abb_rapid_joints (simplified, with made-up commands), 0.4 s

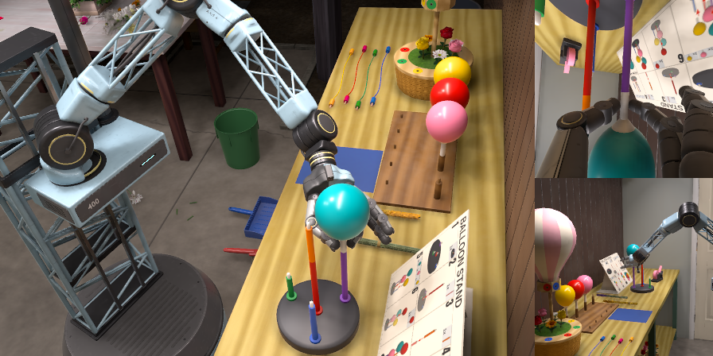R joints -61 52 -49 103 119 -35 -140, 828 115 1032, 64 -68 -37, 73 69 -1, 12, tips 0 -18 174, 30 98 175, 0 18 178, -30 95 176. Torso joints 485. Base. Camera 1225 -536 1890, -50 56 -66, 81 58 -12
MoveAbsJ [-61.5,51.7,-48.5,103.2,118.8,-35.0,-140.0], v10, fine, tool0;
g_MoveTo 12.1;
Set_thumb [0.0,-17.9,174.3];
Set_index [30.3,98.4,175.1];
Set_middle [0.0,17.6,178.1];
Set_ring [-30.3,94.9,176.2];
Set_torso [484.8];
Set_base [0.0,0.0,0.0];

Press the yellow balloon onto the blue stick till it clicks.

MoveAbsJ [-63.0,50.8,-47.8,104.0,119.2,-36.8,-139.8], v50, fine, tool0;
g_MoveTo 47.2;
Set_thumb [0.0,-37.8,175.6];
Set_index [30.3,120.0,161.3];
Set_middle [0.0,35.0,177.5];
Set_ring [-30.3,119.7,161.4];
Set_base [0.1,0.0,0.0];
